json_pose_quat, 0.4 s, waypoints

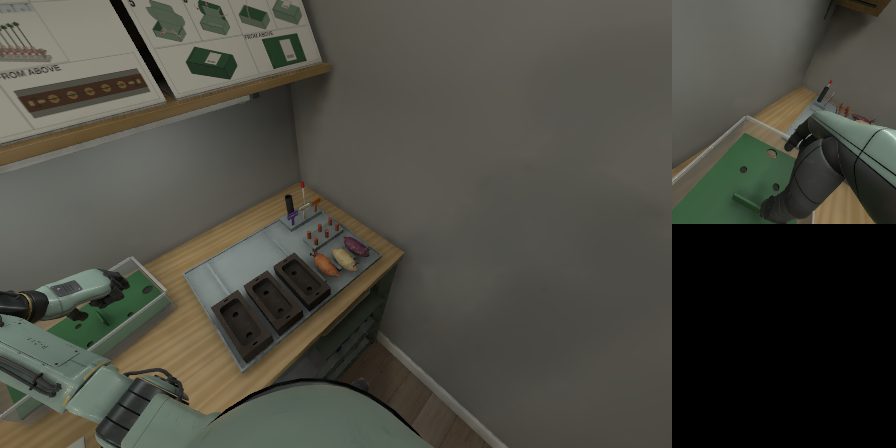R 592 471 131, 22 14 -96, 63 -77 3, 57, tips 19 4 149, 19 107 150, 8 52 90, -13 48 79. Base. Camera 108 -22 748, 68 -19 -71, -27 -96 0
{"arm": {"position": [0.592, 0.471, 0.131], "rotation": [0.030, -0.933, -0.335, -0.131], "gripper": 0.057, "thumb": [0.019, 0.004, 0.149], "index": [0.019, 0.107, 0.150], "middle": [0.008, 0.052, 0.090], "ring": [-0.013, 0.048, 0.079]}, "base": [0.000, 0.000, 0.000]}

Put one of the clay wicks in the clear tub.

{"arm": {"position": [0.626, 0.375, 0.132], "rotation": [0.035, -0.936, -0.326, -0.126], "gripper": 0.034, "thumb": [0.020, 0.020, 0.149], "index": [0.019, 0.090, 0.150]}, "base": [0.001, 0.000, -0.001]}
